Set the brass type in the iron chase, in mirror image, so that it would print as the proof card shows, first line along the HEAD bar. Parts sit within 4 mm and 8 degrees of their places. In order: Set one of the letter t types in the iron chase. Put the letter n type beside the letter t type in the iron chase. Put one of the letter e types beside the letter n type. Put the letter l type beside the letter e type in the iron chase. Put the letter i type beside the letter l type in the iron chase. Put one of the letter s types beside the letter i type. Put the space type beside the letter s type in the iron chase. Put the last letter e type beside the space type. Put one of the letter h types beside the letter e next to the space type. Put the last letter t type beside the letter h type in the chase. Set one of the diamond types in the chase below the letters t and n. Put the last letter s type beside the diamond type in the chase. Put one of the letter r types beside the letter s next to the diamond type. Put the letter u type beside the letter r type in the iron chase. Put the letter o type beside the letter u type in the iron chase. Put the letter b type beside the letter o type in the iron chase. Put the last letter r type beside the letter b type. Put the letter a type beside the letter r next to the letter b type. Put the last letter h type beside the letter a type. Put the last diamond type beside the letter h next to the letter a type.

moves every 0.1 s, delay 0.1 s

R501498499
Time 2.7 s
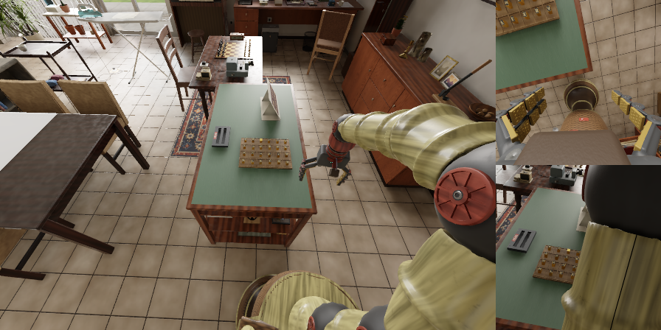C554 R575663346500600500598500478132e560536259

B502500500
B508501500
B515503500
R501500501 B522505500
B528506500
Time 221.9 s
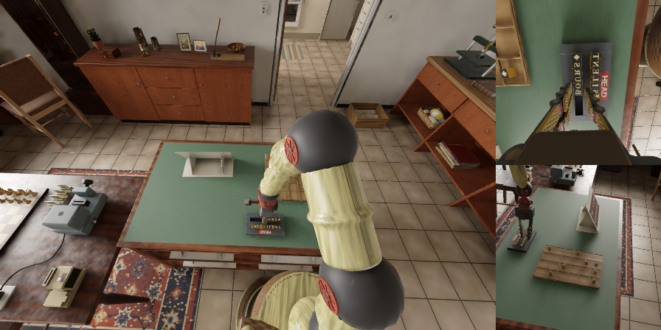C554 R524726331501600500498500400027e535559297

R501498499
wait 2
R501491499500500500505
R501483502500499500500
R505479512500494501500
R509481524500487501500
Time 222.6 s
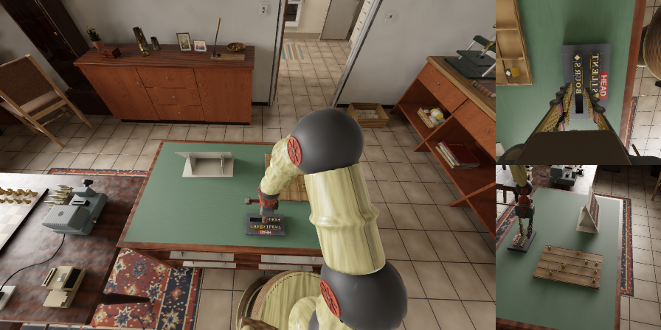C554 R524722332500600500499500400029e537555294

R515488540500478500500
R519496553500472499500
R521500559500469500500
R521500561500468500500
R522499560501467500500
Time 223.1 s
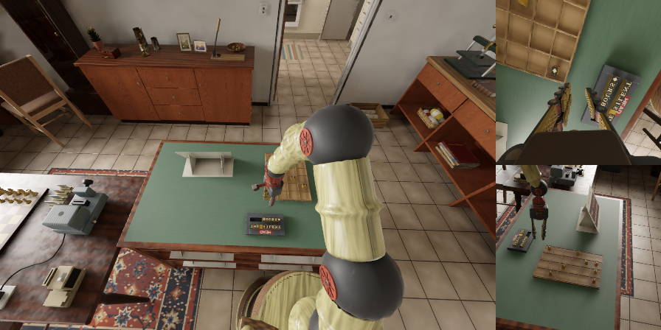C554 R533718358500600499544500410032e544562304

R522499559501467500500
R522499559501467500500
R521499560501468500500
R521500560502468500500
R521500560502468500500
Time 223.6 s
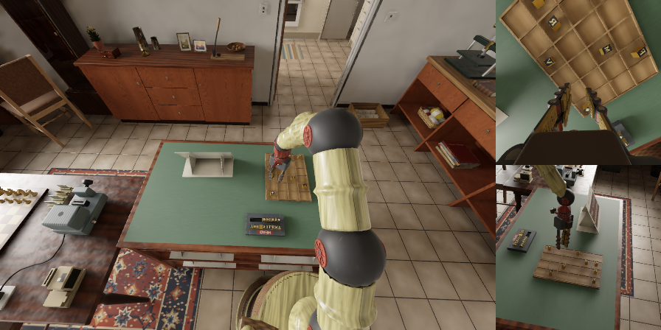C554 R544719390499600499588500452032e550577319

R521500558502468500500
R520500554501470500500
R515502540501478499500
R509504525502486499500
R504503511502493500500
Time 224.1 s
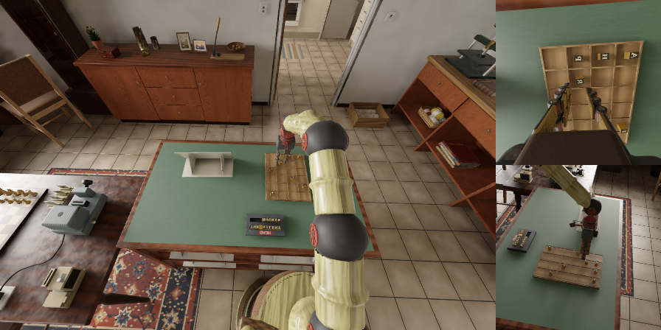C554 R553720417500600499600500501032e554594329

hold
hold
R500499498
hold
hold
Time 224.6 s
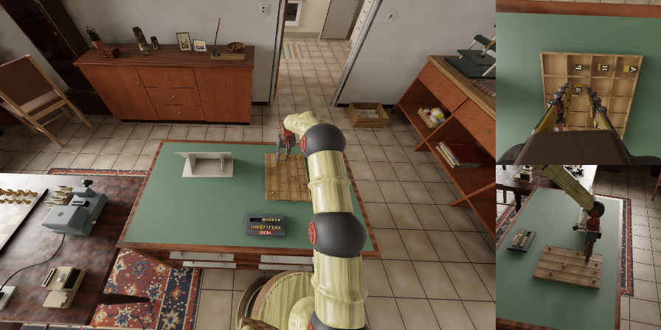C554 R553721420500600500600500505032e554595330

R501504499
R501509499
R501511498
R501507499
R500502499
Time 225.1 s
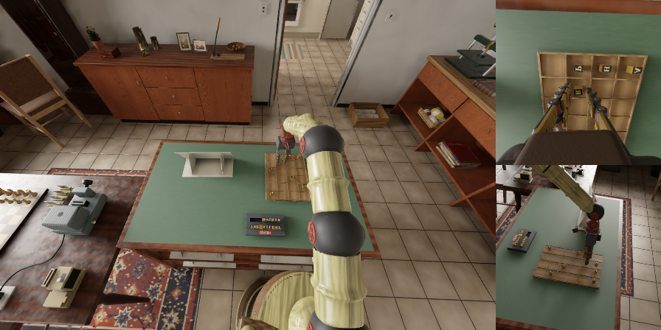C554 R553726419500600500600500505032e555598331

R500499498
R500498498500500500483
hold
hold
hold
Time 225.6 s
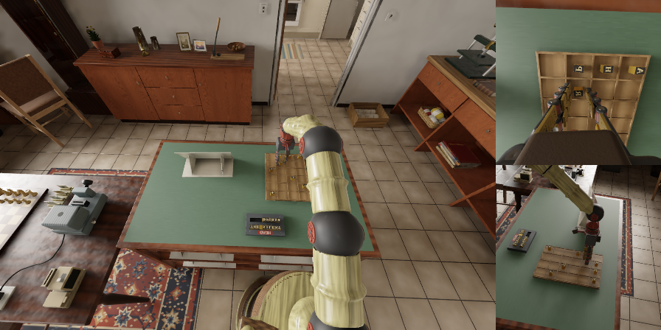C554 R553726420500600500600500505032e554599331

hold
hold
hold
hold
R501498498501500500494
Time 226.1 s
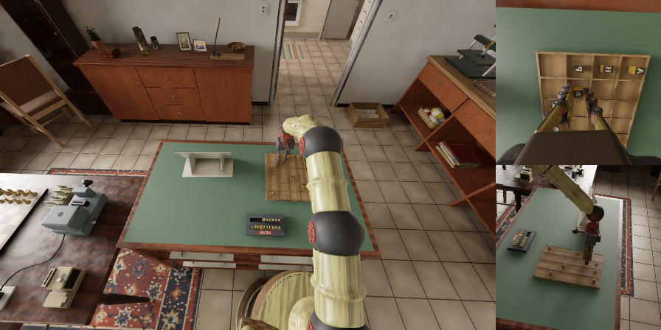C554 R553726419500600500600500505020e554599331

hold
R501498499500500500500
hold
hold
hold
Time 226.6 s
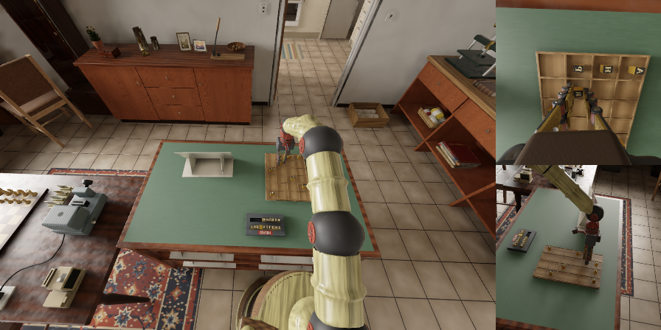C554 R553726420500600500600500505019e554599331

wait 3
R501497498
hold
hold
R500498498
hold
R500496499
R501489499
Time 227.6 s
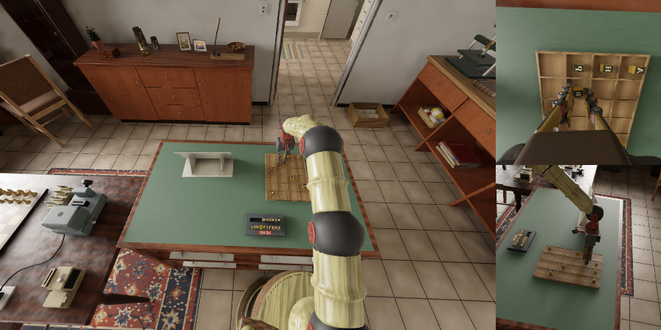C554 R553726419500600500600500505019e554598331

R501481498
R499475493500503500500
R495473485500507500500
R488479469500515501500
R482489453500524502500
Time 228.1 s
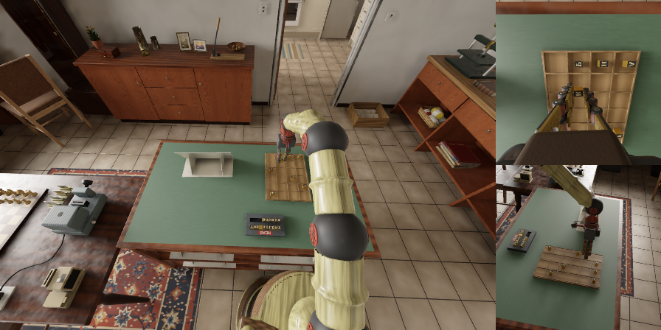C554 R552716415500600501600500497019e553586325

R479496442500529503500
R477498439500531503500
R477499438500532503500
R477499438500532502500
R477499438500532502500
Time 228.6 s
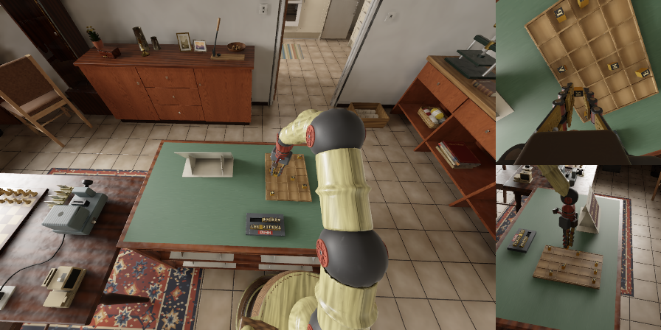C554 R540715385496600504583505444019e548567309

R477499438500532502500
R477499438501532502500
R477499438501531502500
R478499440501530502500
R480499443501529501500
